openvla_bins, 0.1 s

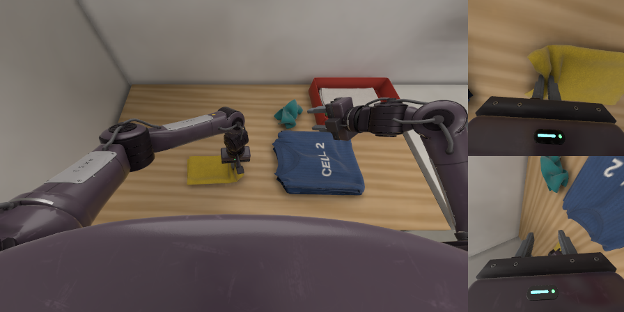R 263 -120 602, -41 -18 89, 41 84 36, 50. L 4 41 801, -1 47 88, -100 7 -5, 8. Base. Head 0 62. Camera 767, 0 -47 -88

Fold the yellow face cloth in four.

128 128 128 128 128 128 115 122 126 123 130 132 126 13 128 128 128 128 128
